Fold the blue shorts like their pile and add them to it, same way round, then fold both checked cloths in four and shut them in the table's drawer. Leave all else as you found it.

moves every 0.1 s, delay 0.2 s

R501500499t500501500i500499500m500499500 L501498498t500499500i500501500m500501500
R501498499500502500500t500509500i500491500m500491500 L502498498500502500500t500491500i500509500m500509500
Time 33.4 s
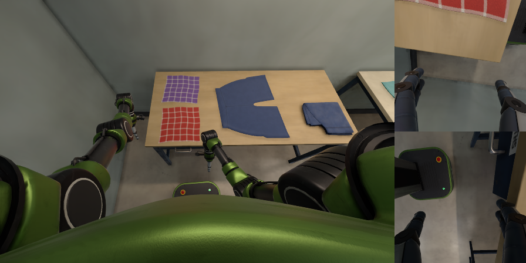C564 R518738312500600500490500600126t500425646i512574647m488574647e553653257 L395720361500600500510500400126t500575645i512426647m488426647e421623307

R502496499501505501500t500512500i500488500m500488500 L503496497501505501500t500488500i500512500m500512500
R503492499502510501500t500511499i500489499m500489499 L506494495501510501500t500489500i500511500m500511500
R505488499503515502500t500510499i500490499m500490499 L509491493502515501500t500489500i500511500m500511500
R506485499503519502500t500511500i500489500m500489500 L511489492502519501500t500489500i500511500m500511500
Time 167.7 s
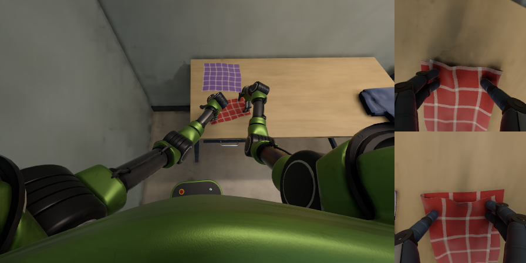C564 R577704401500600500530500405092t500448646i512558646m488557646e564640300 L522704382500600500470500595078t500547646i512450647m488454646e479629295

R499499499t500507500i500491502m500492502 Li500499500
R499499499500501500500t500515500i500484502m500484502 Li500504500
Rt500521498i500480501m500479501 Li500506501
Ri500484500m500483500
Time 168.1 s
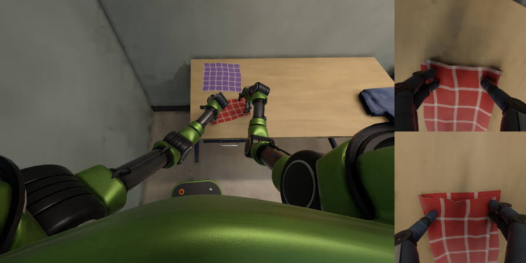C564 R578704401500600500530499405085t500453646i512555647m488555647e564640300 L522704382500600500470500595079t500547646i512449646m488454646e479629295

R499500500t500510498i500487499m500487499
Rt500509499i500487499m500488499 Li500502500
Rm500490499 Li500502500
Rt500504501
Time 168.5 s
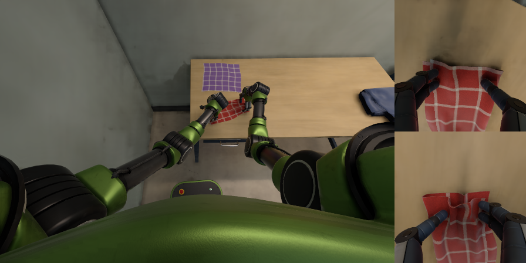C564 R578704401500600499529499404053t500469644i512540646m488539646e564640300 L522704382500600500470500595077t500547646i512453647m488454646e479629295

Ri500496500m500496500 Li500502500
Li500502500
Li500502500
Rt500500501
Rt500499501m500499501
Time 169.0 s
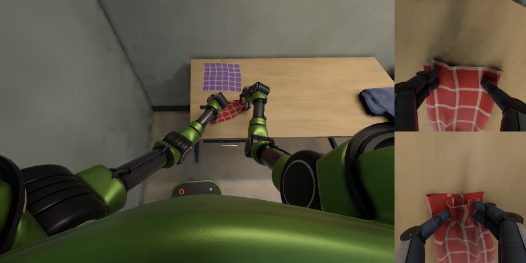C564 R578704401500600499529499404040t500474644i512532646m488531646e564640300 L522704382500600500470500595076t500547646i512454647m488454646e479629295

hold
hold
R499494499 L499494499
R498487499 L499487499
R497477499501501500500i500500501 L497477502500502501500
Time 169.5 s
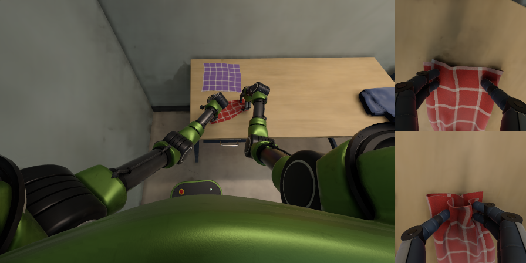C564 R578704401500600499529499404040t500474645i512531646m488531647e564640300 L522703382500600500470500595076t500547646i512454647m488454646e479629295

R495470498501503500500 L493470505500506501500i500499500
R492469496500506500500t500489500i500505500m500506500 L488469511500510500500
R489473494500508500500t500481500i500513500m500514500 L482474516500512500500
R487479493500508500500t500476500i500520500m500521500 L478480522500512500500
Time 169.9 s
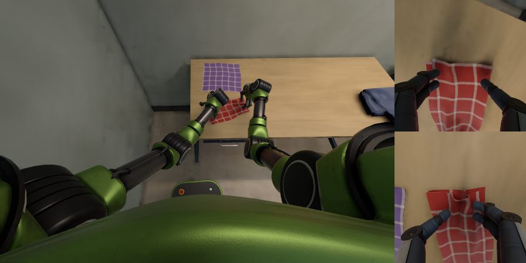C564 R576695401500600500526500404043t500471645i512532647m488531647e563641298 L520695384500600500476500597076t500547646i512454647m488454646e477630294

R486484493500507500500 L476484525500511500500
R486487492500506500500 L475487527500511500500
R487489492500506500500 L475489526500510500500
R489492493 L479492521500507500500
